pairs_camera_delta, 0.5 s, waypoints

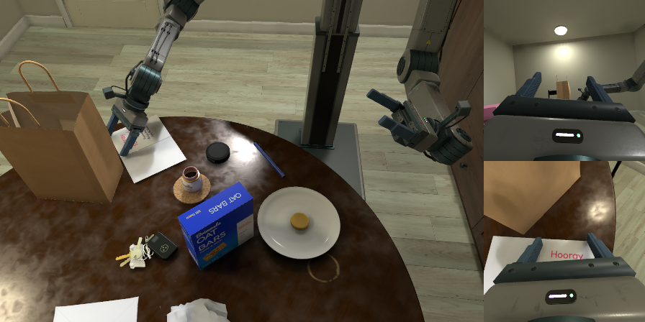R -367 -55 1093, -50 80 32, -62 -60 51, 90. L 287 -111 778, -88 -37 -31, 2 -67 75, 90. Camera 820, -3 -63 -78

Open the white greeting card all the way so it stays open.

R: position x=-4 y=+9 z=-3 rotation rx=-0.2 ry=-4.0 rz=-5.1 | L: position x=+0 y=+1 z=+0 rotation rx=+0.0 ry=+0.0 rz=+0.1
